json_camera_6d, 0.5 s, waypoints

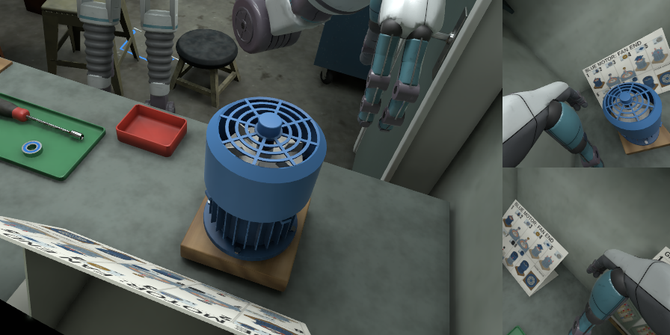R -410 -181 446, -12 67 73, -4 74 -68, 119, tips 21 -14 152, 30 130 154, 6 130 155. L 158 -110 538, -12 67 73, 11 -73 68, 115, tips 21 11 152, 33 -122 155, 9 -126 154. Base. Camera 621, 12 -67 -73
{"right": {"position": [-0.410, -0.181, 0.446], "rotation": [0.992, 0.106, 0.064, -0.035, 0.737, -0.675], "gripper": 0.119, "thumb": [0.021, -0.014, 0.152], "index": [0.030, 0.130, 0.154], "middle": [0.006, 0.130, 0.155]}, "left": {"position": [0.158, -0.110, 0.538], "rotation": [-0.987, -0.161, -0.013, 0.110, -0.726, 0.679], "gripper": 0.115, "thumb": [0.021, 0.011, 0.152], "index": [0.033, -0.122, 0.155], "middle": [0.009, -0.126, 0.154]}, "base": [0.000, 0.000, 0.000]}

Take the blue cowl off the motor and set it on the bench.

{"right": {"position": [-0.411, -0.180, 0.446], "rotation": [0.992, 0.106, 0.064, -0.035, 0.737, -0.675], "gripper": 0.119, "thumb": [0.021, -0.014, 0.152], "index": [0.030, 0.130, 0.154], "middle": [0.006, 0.130, 0.155]}, "left": {"position": [0.077, -0.094, 0.523], "rotation": [-0.729, -0.563, 0.389, 0.674, -0.491, 0.552], "gripper": 0.082, "thumb": [0.021, -0.001, 0.154], "index": [0.034, -0.101, 0.155], "middle": [0.009, -0.105, 0.154]}, "base": [0.000, 0.000, 0.000]}
